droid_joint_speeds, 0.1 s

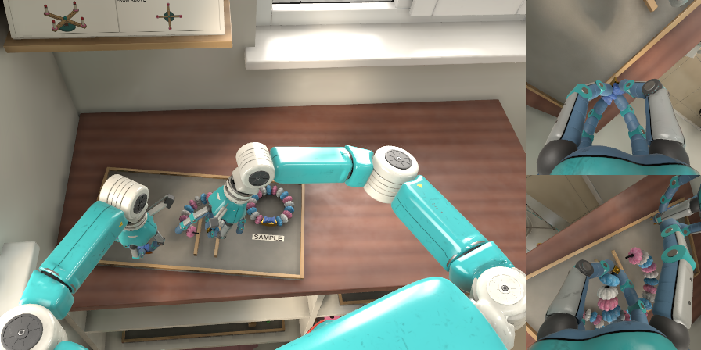R joints 86 20 -59 80 89 -74 82, 469 102 143, 0 48 -87, 99 -11 -6, 6, tips 0 -9 123, 76 0 122, 0 10 123, -76 0 122. L joints 83 57 -72 91 -87 88 -68, 518 250 96, 1 0 -100, -49 -87 -1, 26, tips 0 19 123, 11 0 122, 0 -21 122, -11 0 123. Torso joints 367. Base. Camera -16 251 1080, 50 -28 -82, -43 -90 4

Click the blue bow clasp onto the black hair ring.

[-0.15, -0.08, -0.22, 0.02, -0.34, 0.18, 0.06, 1.00, 0.000, 0.000, 0.000, 0.000, 0.000, 0.000, 0.000, 0.000, 0.000, 0.000, 0.000, 0.000, -0.01, 0.00, 0.00, -0.02, 0.00, 0.00, -0.02, 0.91, 0.000, 0.000, 0.000, 0.000, 0.000, 0.000, 0.000, 0.000, 0.000, 0.000, 0.000, 0.000, 0.000, 0.000, 0.000, 0.00]
